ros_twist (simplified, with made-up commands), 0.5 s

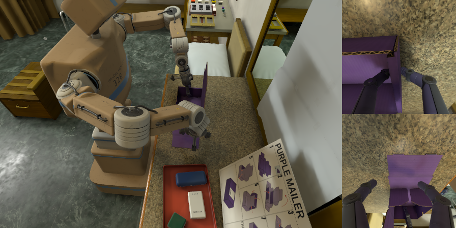R 470 -207 52, 2 44 -90, -100 8 2, 93, tips 0 -58 146, 0 51 147. L 448 107 20, 26 -4 -97, 6 100 -3, 2, tips 0 9 143, 0 -10 144. Base. Camera 411 -737 785, -6 66 -75, 100 9 0

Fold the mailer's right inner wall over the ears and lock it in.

right_twist: {linear: {x: 0.002, y: -0.058, z: -0.001}, angular: {x: -0.41, y: 0.03, z: -0.05}}
right_gripper: {position: 0.065}
right_thumb: {thumb_x: 0.000, thumb_y: 0.027, thumb_z: 0.000}
right_index: {index_x: 0.000, index_y: -0.016, index_z: 0.000}
left_twist: {linear: {x: 0.000, y: 0.000, z: 0.000}, angular: {x: 0.00, y: 0.00, z: 0.00}}
left_gripper: {position: 0.000}
left_thumb: {thumb_x: 0.000, thumb_y: 0.000, thumb_z: 0.000}
left_index: {index_x: 0.000, index_y: 0.000, index_z: 0.000}
cmd_vel: {linear: {x: 0.000, y: 0.000}, angular: {z: 0.000}}
